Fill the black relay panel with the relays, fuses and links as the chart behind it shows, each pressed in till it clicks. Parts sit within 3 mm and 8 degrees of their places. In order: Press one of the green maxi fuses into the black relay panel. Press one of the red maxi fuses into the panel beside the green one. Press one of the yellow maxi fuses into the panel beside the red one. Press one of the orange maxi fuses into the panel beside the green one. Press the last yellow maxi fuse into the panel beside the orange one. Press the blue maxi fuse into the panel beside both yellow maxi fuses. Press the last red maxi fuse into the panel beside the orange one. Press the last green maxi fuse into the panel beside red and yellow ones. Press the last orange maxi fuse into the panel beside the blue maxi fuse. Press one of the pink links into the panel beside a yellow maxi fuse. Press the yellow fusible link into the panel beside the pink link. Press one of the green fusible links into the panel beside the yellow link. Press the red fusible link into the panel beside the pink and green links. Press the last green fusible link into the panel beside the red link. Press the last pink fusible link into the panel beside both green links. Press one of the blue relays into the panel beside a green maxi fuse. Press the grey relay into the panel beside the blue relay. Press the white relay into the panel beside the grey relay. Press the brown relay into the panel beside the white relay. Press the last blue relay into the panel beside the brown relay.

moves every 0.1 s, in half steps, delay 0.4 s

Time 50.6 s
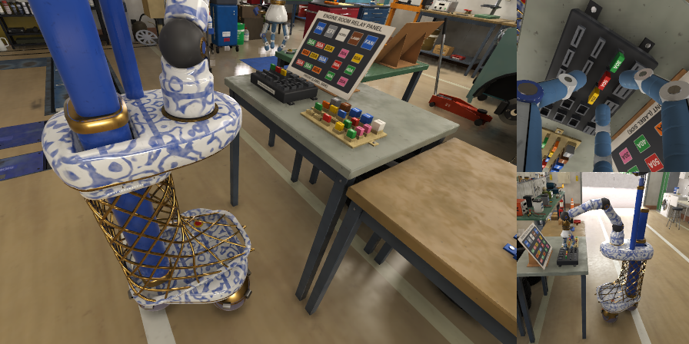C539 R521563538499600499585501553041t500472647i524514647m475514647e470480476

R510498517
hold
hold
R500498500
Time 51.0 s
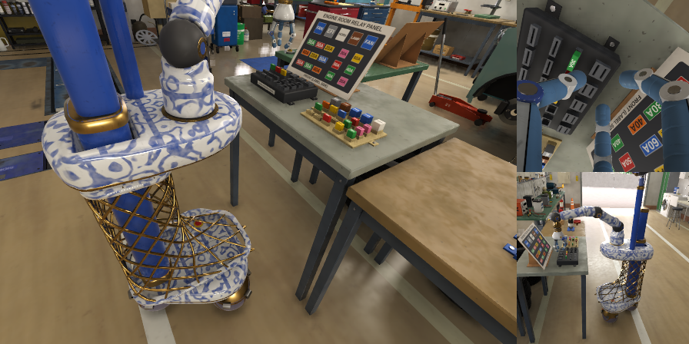C539 R529563552499600498585501553041t500472647i524514647m475514647e481497486

R495498496
R478500488502502499500
R459500476502504499500
R440498464500506500500
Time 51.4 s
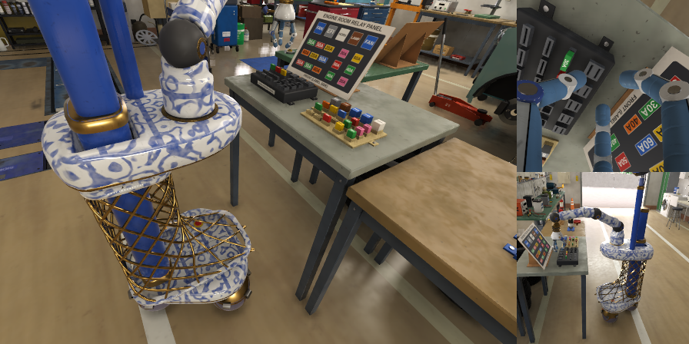C539 R529563553499600499585501553041t500472647i524514647m475514647e483500487

R428498455498506501500
R418498450497506499500e428436460
R413498446497508499500e430440454
R412498444498508501500e437446447
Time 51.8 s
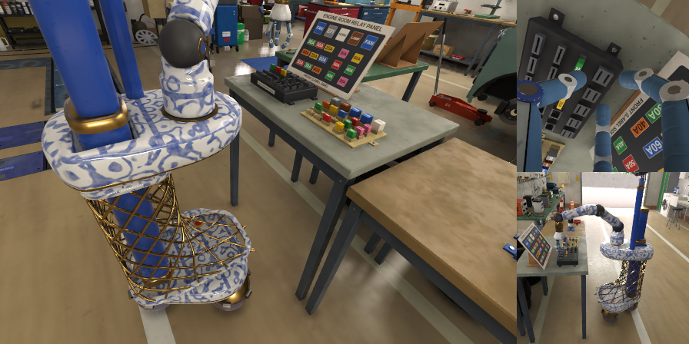C539 R523563550500600500586500551041t500472647i524514647m475514647e478493485

R412498444498508501500
R413498446498508501500
R411498447497508499500
R411498447497508499500
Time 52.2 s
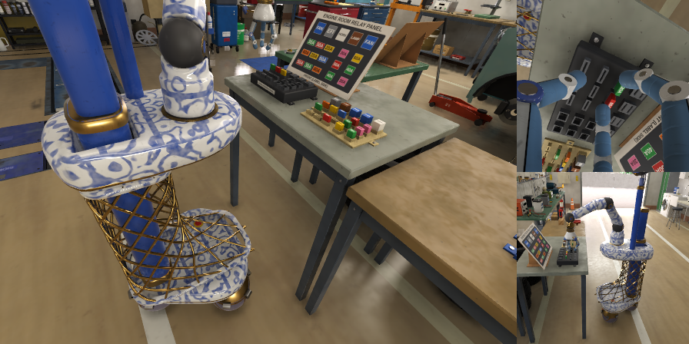C539 R508563540500600500588500547041t500472647i524514647m475514647e463479476

R411498447498508501500
R413498446498508501500
R415498446498508501500
R413498446498508501500
